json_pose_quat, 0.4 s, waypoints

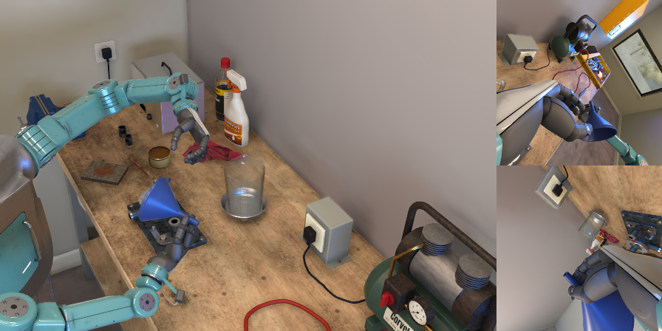R 525 224 280, 9 55 83, -14 83 -54, 12, tips 15 32 124, 21 58 125, 4 60 124. L 435 360 365, 2 -99 -13, -87 -8 48, 29, tips 15 -25 124, 22 -69 125, 4 -69 125. Camera 1099 -719 1269, -33 73 -60, 91 42 2
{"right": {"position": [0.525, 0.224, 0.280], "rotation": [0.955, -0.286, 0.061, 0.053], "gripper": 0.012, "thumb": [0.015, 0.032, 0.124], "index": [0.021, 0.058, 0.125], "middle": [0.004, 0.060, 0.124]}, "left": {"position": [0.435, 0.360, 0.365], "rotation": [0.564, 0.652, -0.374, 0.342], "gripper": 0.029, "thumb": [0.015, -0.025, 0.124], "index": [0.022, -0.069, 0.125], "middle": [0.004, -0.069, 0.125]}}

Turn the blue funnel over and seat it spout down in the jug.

{"right": {"position": [0.523, 0.234, 0.298], "rotation": [0.954, -0.242, 0.140, 0.105], "gripper": 0.001, "thumb": [0.016, 0.048, 0.119], "index": [0.020, 0.048, 0.121], "middle": [0.004, 0.055, 0.123]}, "left": {"position": [0.435, 0.359, 0.365], "gripper": 0.030, "thumb": [0.015, -0.024, 0.124]}}
